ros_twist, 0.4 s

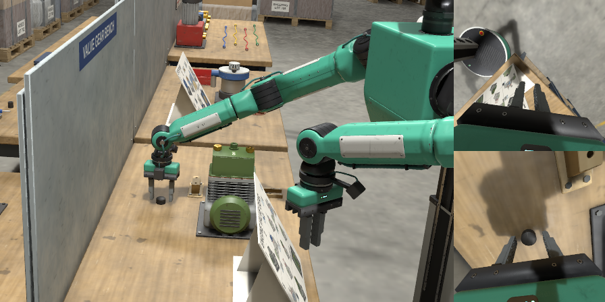R 620 -589 24, -1 0 -100, -92 38 1, 54. L 453 323 320, -1 0 -100, 92 39 -1, 19. Base. Camera 924 1454 933, -23 -91 -34, -97 23 6

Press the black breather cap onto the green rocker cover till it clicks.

right_twist: {linear: {x: 0.000, y: 0.000, z: -0.011}, angular: {x: 0.00, y: 0.00, z: 0.00}}
right_gripper: {position: 0.054}
left_twist: {linear: {x: 0.000, y: 0.000, z: 0.000}, angular: {x: 0.00, y: 0.00, z: 0.00}}
left_gripper: {position: 0.019}
cmd_vel: {linear: {x: 0.000, y: 0.000}, angular: {z: 0.000}}
